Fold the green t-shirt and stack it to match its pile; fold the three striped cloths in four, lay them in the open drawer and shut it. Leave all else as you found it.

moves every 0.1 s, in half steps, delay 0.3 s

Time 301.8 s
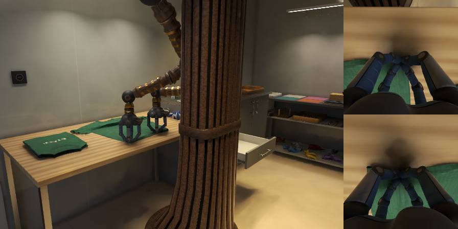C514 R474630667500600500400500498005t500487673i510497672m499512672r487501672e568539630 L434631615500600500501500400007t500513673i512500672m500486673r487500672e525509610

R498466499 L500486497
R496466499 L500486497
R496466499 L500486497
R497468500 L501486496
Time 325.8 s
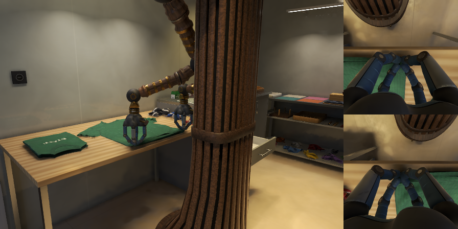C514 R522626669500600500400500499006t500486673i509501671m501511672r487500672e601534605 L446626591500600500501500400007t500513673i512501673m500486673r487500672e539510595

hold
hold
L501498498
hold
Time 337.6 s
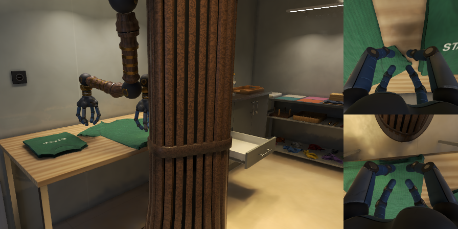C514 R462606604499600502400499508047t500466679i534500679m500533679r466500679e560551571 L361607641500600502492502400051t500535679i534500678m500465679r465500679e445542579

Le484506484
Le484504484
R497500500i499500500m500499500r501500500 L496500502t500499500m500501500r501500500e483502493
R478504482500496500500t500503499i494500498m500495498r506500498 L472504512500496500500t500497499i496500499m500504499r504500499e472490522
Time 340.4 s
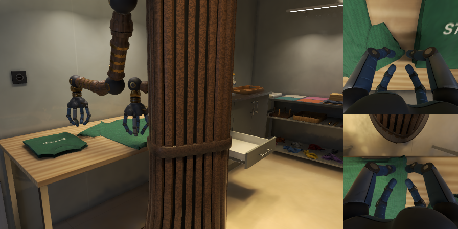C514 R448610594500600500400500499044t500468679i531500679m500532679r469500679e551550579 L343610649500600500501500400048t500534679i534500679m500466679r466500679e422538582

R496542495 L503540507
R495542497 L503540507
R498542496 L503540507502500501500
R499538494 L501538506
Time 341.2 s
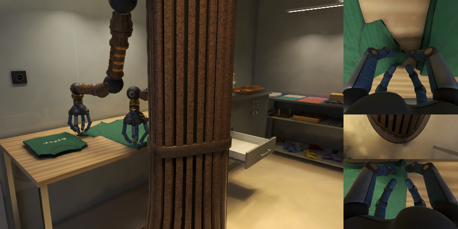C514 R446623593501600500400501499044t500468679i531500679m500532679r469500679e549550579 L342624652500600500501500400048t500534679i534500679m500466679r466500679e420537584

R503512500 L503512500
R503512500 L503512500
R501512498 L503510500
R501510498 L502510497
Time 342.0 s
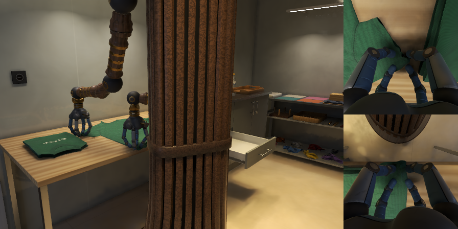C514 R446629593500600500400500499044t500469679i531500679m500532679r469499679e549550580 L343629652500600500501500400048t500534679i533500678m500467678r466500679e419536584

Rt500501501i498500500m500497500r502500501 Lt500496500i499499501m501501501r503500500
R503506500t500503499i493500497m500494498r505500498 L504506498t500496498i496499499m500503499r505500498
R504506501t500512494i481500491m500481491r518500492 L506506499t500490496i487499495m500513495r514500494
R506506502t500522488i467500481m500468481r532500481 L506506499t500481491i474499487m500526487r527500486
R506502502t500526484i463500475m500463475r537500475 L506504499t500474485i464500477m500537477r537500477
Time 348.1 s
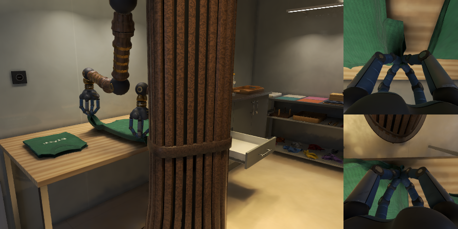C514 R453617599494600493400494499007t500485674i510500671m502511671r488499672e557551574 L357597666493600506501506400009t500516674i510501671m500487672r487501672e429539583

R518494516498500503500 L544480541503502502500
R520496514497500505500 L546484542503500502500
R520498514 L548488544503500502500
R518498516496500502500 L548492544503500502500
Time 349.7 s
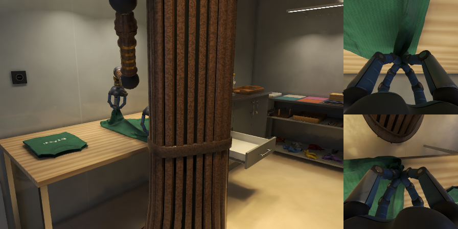C514 R466617613484597484401484500007t500485674i510500671m502511671r488499672e564550567 L394596705486598514500514401009t500516674i510501671m500487672r487500672e440533597

R512508511496502502500 L532532528505500503500
R511510508496500502500 L529534525505500503500
R510510507498500503500 L527536521505500503500t500479485
R510510507498500503500 L523536519
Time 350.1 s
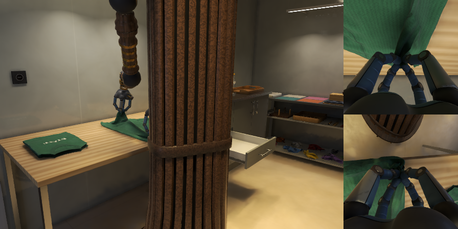C514 R470620617481596481402481501007t500485674i510500671m502511671r488499672e565550566 L403603714483597516500517401009t500516674i510501671m500487672r487500672e442530601

R508510506498500503500 L518538516503502502500
R505512503497500505500 L514540512505500503500
R503512502 L511542508505500503500
R504512501498500503500 L509540504
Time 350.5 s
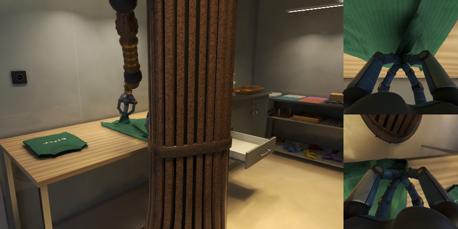C514 R472622619479595479402479501007t500485674i510500671m502511671r488499672e565550566 L409612719481596519500519402009t500516674i510501671m500487672r487500672e444527604

R504510501498500503500 L504538501503500502500
R503506500 L503524500
hold
hold
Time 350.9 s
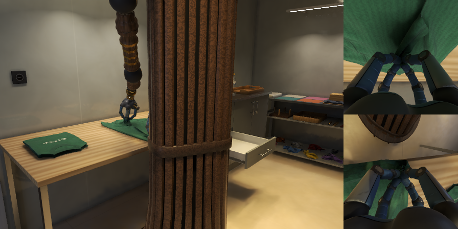C514 R472625619477594476403476501007t500485674i510500671m502511671r488499672e565550565 L411621721479596520499521402009t500516674i510501671m500487672r487500672e444525608

hold
hold
hold
R500500497 L500498497
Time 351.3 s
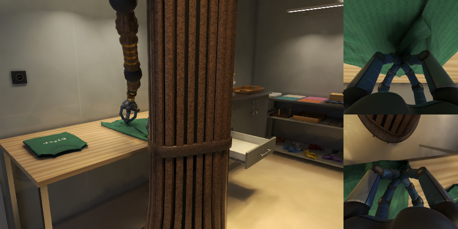C514 R473625619476594476403476502007t500485674i510500671m502511671r488499672e565550565 L411624721478595521499522402009t500516674i510501671m500487672r487500672e443524608

L497498498
hold
R500498497 L501496498
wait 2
Rr529501478 L500498497
Rt500515490i479500485m498479485r522501484 Lt500484490i481499487m500522485r522500485
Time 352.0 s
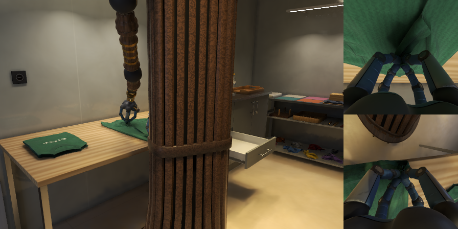C514 R472625619476594476403476502007t500485674i510500671m502511671r488499672e565550565 L411624722478595521499522402009t500516674i510501671m500487672r487500672e443524608

Rt500500499i499500499m498498499r503501498 Lt500499499i500499500m500504498r503500498
Rt500487504i517500506m498516506r485501505 Lt500512504i517499507m499486506r486500506
Rt500484505i521500508m498520508r481501507 Lt500515505i521499508m499482507r481500507
Rt500485505i521500507m498521507r479501507 Lt500515505i522499508m499480507r480500507
Rt500494502i510500503m500510503r490500503 Lt500507502i510500503m500490503r490500503
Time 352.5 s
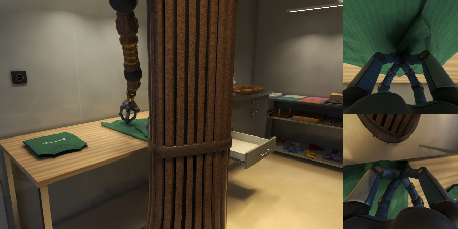C514 R472625619476594476403476502009t500483674i511500672m502512672r487499673e565550565 L410624721478595521499522402011t500517675i511501671m501486673r487500673e443524608

Rm500503501r497500501 Lt500501500i503500501m500497501r497500501
Rm500499500 Lm500501499
Ri499500500r501500500 Lr501500499
Lt500499500i499500500
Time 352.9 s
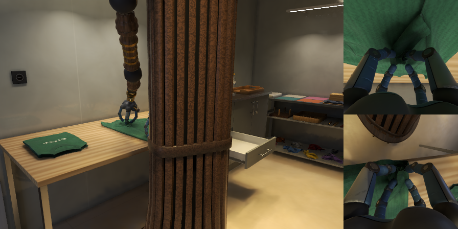C514 R472625619476594476403476502044t500468679i531500679m500532679r468500679e565550565 L410624721478595521499522402045t500532680i532500679m500468680r468500679e443524608

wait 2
R505496503 L506494502
R508494506 L509490504
R510492507 L511490505
R510492507 L511490505
R511492508 L511490505
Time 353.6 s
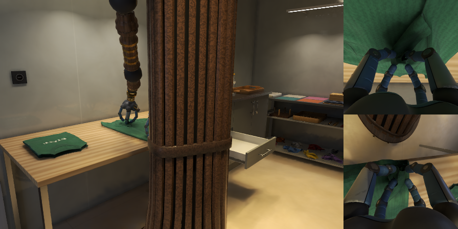C514 R473625620476594476403476502043t500469679i531500679m500531679r469500679e565550565 L411623722478595521499522402042t500531679i531500679m500469679r469500678e443524609

R510490507498500499500 L511490505
R507482505 L507482500
R503474502 L503474495
R503470500 L503470492
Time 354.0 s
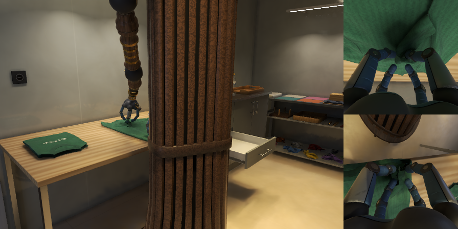C514 R475623622476594476403476502043t500469679i531500679m500531679r469500679e566550565 L413622724478595522499522402042t500531679i531500679m500469679r469500678e444523610

R503470500 L505468493e512504494
R503470502 L503470495
R505472503 L503472490
R512476511504500498500 L498476464498500499500
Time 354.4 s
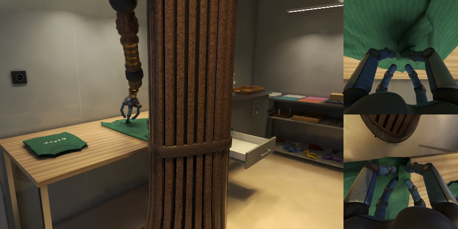C514 R476618623476594476403476502043t500469679i531500679m500531679r469500679e566550565 L415616724478595522499522402042t500531679i531500679m500469679r469500678e445525608

R521478519508500496500 L492478438497500498500t500501500i501500500
R525478523508500496500 L487480425495500497500
R525480523509500494500 L488480423496500495500
R526480526511500495500 L487482425495500497500
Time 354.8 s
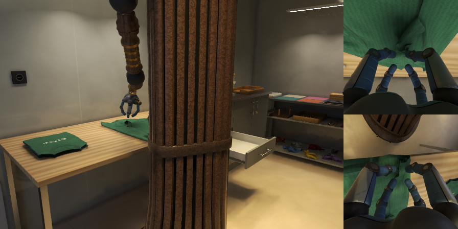C514 R478612625477595478403477501043t500469679i531500679m500531679r469500679e566550565 L415611718479596521499521402042t500531679i531500679m500469679r469500678e448528603

R526480526511500495500 L489484426495500497500m500499501r499500501
R526480526509502494500 L489482426493500495500
R524480525509502494500i501500500r499500500 L490482424493500495500m500499500r499500500
R525478527509500494500 L490482424493498495500
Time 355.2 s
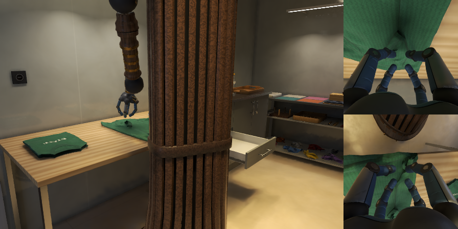C514 R484607632480597485402480500043t500469679i531500679m500531679r469500679e567550565 L412606702482597518499519402043t500532679i532500679m500469679r469500678e448538588

R526480526509500494500 L490482424493498495500t500501500i501500500m500499500r499500500
R524480525511500495500 L487482425495500497500m500499500
R527480524511500495500 L488482423495500497500
R527478524509500494500 L488482423493500495500
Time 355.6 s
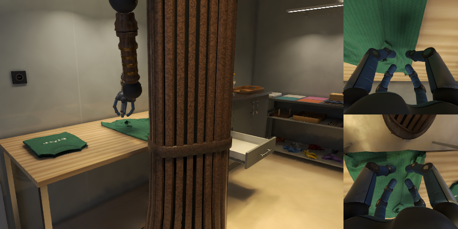C514 R490603638484598491401484499043t500469679i531500679m500531679r469500679e567550565 L410602685485598515500515401044t500532679i532500679m500468679r468500679e447544575

R526478526509502494500 L489482426495500494500t500501500i501500500m500499500r499500500
R524480525509502494500 L489482426495500494500
R526480526509500494500 L490482424493500495500
R526480526511500495500 L490482424495500497500
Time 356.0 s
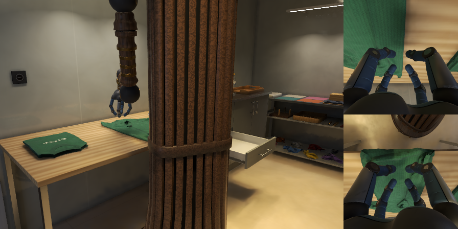C514 R496598644488599499401488499043t500469679i531500679m500531679r468500679e567550565 L408598669488599512500512401045t500533679i532500679m500468679r467500679e445547563

R525480523511500495500 L491482430495498497500
R515488513505500496500 L494488457
L498496486497500498500
R500500500
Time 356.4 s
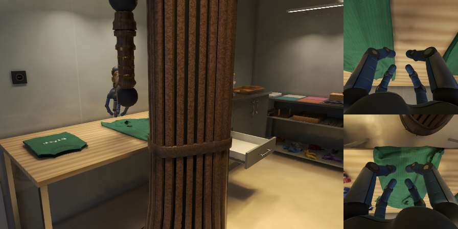C514 R502594651491599506400491498043t500469679i531500679m500531679r468500679e567550565 L406594652491599509501509400047t500534679i533500679m500467679r467500679e444550551

L500500500
hold
hold
hold
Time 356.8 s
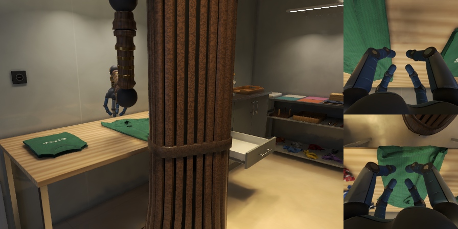C514 R503593652493599507400493498043t500469679i531500679m500531679r468500679e567550565 L406593649493599508501508400047t500534679i533500679m500467679r467500679e444550548

R501498496 L501500496
hold
R501500498
hold
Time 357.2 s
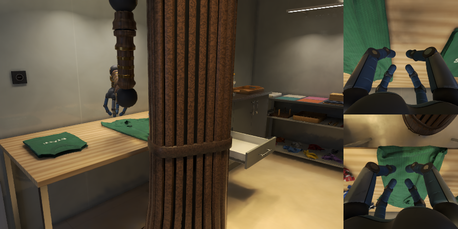C514 R503593652493599507400493498043t500469679i531500679m500531679r468500679e567550565 L406593648493599507501507400047t500534679i533500679m500467679r467500679e444550548

hold
B500497502
B500491510
B500484520
B501475530
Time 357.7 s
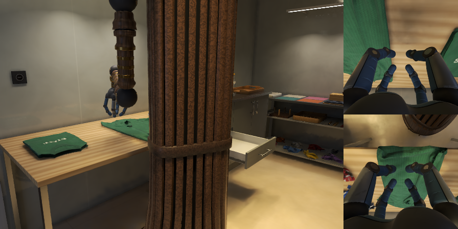C514 R503593652493599507400493498043t500469679i531500679m500531679r468500679e567550565 L405593648493599507501507400047t500534679i533500679m500467679r467500679e444550548

B502467540
B502460549
B502454557
B503449564
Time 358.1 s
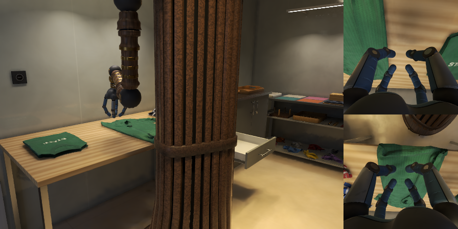C514 R502593654492599507401493491043t500469679i531500679m500531679r468500679e572550571 L405593643493599507508507401047t500534679i533500679m500467679r467500679e449550547

B504445569
B504441573
B505439576
B505438577
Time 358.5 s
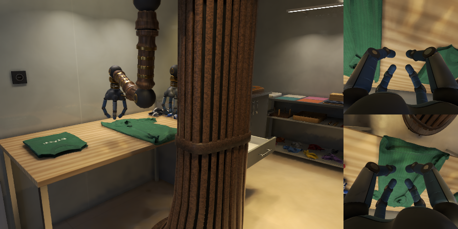C514 R501593659491599505403493475043t500469679i531500679m500531679r468500679e584550590 L407593633491599505524507403047t500534679i533500679m500467679r467500679e467550545

B505438576
B504440575
B504443572
B504446567
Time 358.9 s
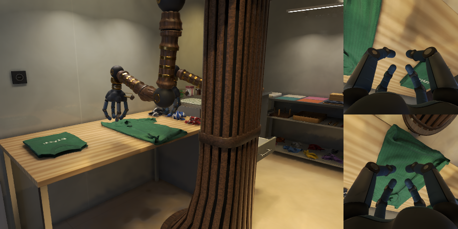C514 R497593666490599503412493454043t500469679i531500679m500531679r468500679e593550618 L412593619490599503546507411047t500534679i533500679m500467679r467500679e491550547

B503451561
B502457554
B502463546
B502470537
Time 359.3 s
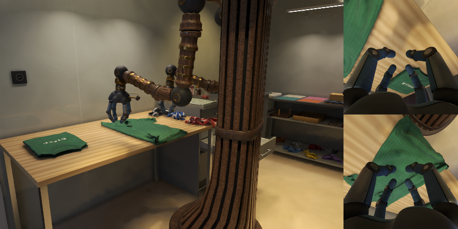C514 R491593673490599500426493433043t500469679i531500679m500531679r468500679e597550646 L420593606490599501566507425047t500534679i533500679m500467679r467500679e512550554

B501479527
B500487517
hold
hold
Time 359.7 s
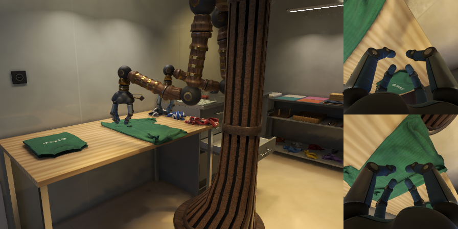C514 R488593675490599499435493425043t500469679i531500679m500531679r468500679e595550665 L426593601490599499575507434047t500534679i533500679m500467679r467500679e525550562

R502498497
hold
hold
hold
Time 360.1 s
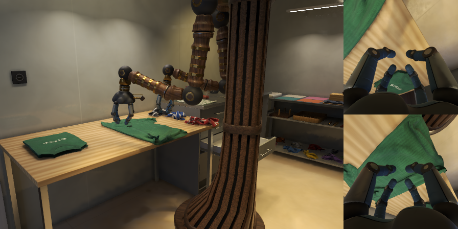C514 R487593675490599499437493423043t500469679i531500679m500531679r468500679e595550669 L427593599490599499577507436047t500534679i533500679m500467679r467500679e528550563

hold
hold
hold
R492502529500512500500 L522502513500512500500
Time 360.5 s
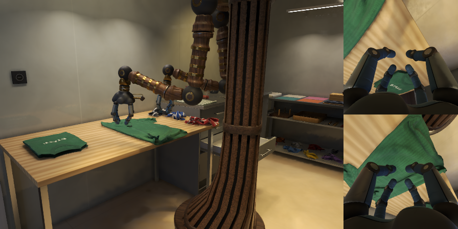C514 R487593675490599499437493423043t500469679i531500679m500531679r468500679e595550669 L427593599490599499577507436047t500534679i533500679m500467679r467500679e528550563

R484508560500524497500 L545506530500524497500
R482510571498528496500 L552508534498528496500
R479508571500528497500 L552510534498528496500
R481508572500528497500 L552510534500528497500
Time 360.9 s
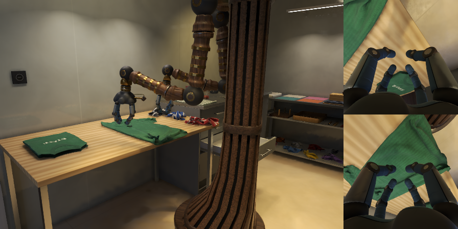C514 R486594680490600500432493427043t500469679i531500679m500531679r468500679e594550669 L430594601490600500573507432047t500534679i533500679m500467679r467500679e529550563

R481506568500528497500 L552508534500528497500
R481506568500528497500 L550508533500528497500
R481508568500528497500 L551508531499526494500
R480508569500528497500 L552508534499526494500
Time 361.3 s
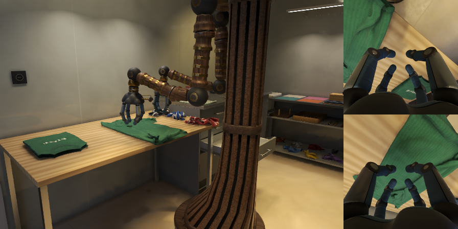C514 R481596696493600500418494444043t500469679i531500679m500531679r468500679e585551670 L441596609492600500556504417047t500534679i533500679m500467679r467500679e534551559

R479508568501526498500 L549508535500528497500
R480508569501526498500 L550510533500528497500
R481506568500528497500 L551508531501528496500
R481506568500528497500 L551508531501528496500
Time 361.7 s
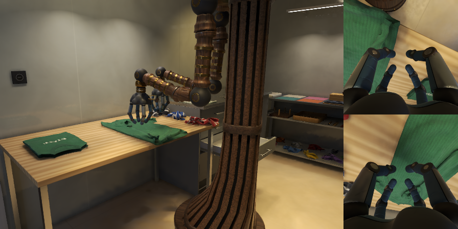C514 R476598711496600500407496463043t500469679i531500679m500531679r468500679e575551674 L452598617495600500537502407047t500534679i533500679m500467679r467500679e537551557

R480506567502528497500 L550508533500528497500
R480508567502528497500 L550508533498526496500
R481508565500526497500t500499500i501500500m500501500 L552508534498524496500
R487506550500516500500 L553508535500516497500
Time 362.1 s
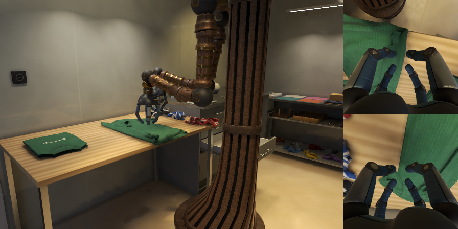C514 R471600727498600500401498484043t500469679i531500679m500531679r468500679e564550678 L463600624498600501516501401047t500534679i533500679m500467679r467500679e540551555

R492504531 L555508539
R495506524 L557508540
R495506524t500499500m500501500r499500500 L557508540
R495506524 L557508540
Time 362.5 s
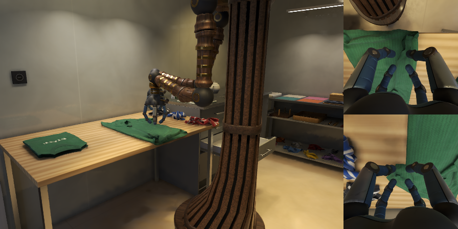C514 R467603740500600499400500499044t500468679i532500679m500532679r468500679e555547684 L475602633500600499501499400047t500534679i533500679m500467679r467500679e541551554

R494506523 L557506540t500499500r501500500
R493506524 L555506539
R494506525t500499500i501500500m500501500r499500500 L554508541
R495506524 L556508542
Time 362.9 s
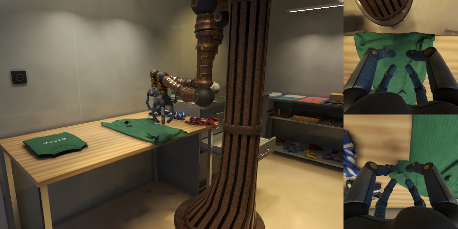C514 R466605745500600500400500499046t500467679i532500679m500532679r468500679e552546686 L488604643500600499501499400047t500534679i533500679m500467679r467500679e541551555

R495506524r499500500 L557506540i499500500m500501500
R493504524 L557506540
R494504525i501500500m500501500r499500500 L557508540
R495506524 L557506540
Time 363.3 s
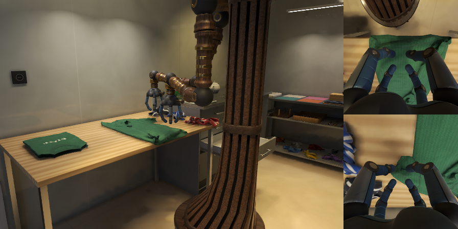C514 R465606751500600500400500499047t500466679i533500679m500533679r467500679e548545689 L498606651500600499502499400046t500533679i533500679m500467679r467500679e541551557

R494506523 L554506541t500499500m500501500r501500500
R494506523 L555508539
R495504521 L552506537
R496500512 L532502520
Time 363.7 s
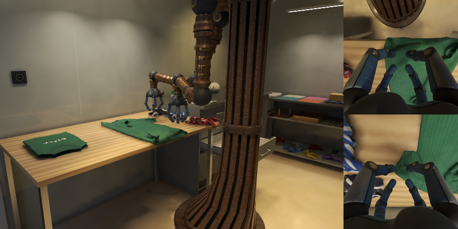C514 R463608757500600500400500499048t500466679i534500679m500534679r466500679e545543692 L511608661500600499502499400045t500533679i532500679m500468679r467500679e539551562

R500500503 L511500505
hold
hold
hold
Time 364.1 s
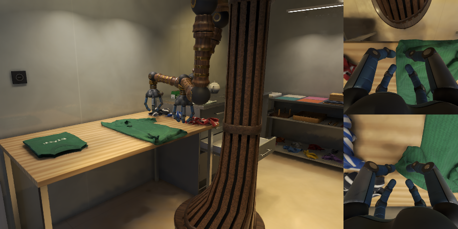C514 R461610762500600500400500499048t500466679i534500679m500534679r466500679e542541694 L521610669500600499501499400044t500532679i532500679m500468679r468500679e538550567

hold
R500498497 L500498497
R498496496 L498500496
L498500496
hold
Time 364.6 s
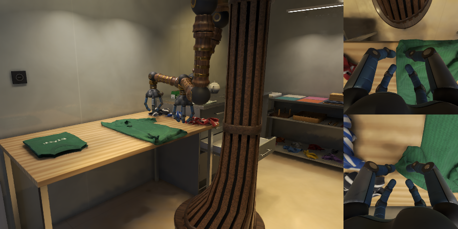C514 R461610762500600500400500499048t500466679i534500679m500534679r466500679e542542694 L521609669500600500501500400043t500532679i532500679m500468679r468500679e538550567

R502498497
hold
R501508498 L501508498
R500526500 L503526500
R500538500 L504540498
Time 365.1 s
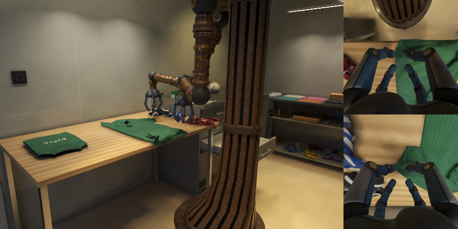C514 R461609761500600500400500499048t500466679i534500679m500534679r466500679e542542694 L520610669500600500501500400043t500532679i532500679m500468679r468500679e538550567

R499540502 L503542500
R499538502 L501540498
R500538500 L501540498
R500532500 L503534500
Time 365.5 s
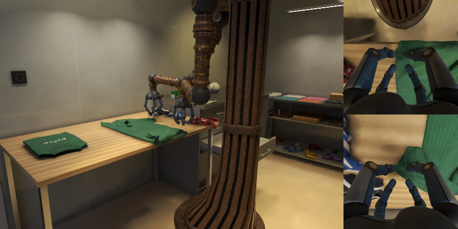C514 R461614762500600500400500499048t500466679i534500679m500534679r466500679e541541695 L521614669500600499501499400043t500532679i532500679m500468679r468500679e538550567

R501522498 L504522498
R501514498 L502514497
R502512497 L501512498
R501510498 L501512498
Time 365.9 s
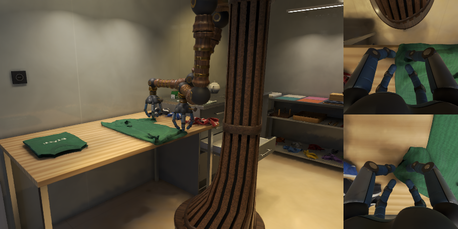C514 R461624762500600500400500499048t500466679i534500679m500534679r466500679e540541696 L521624669500600499501499400043t500532679i532500679m500468679r468500679e538550567

R501510498 L500512497
R501510498 L500512497
R502512497 L501510498
R502508497 L501508498
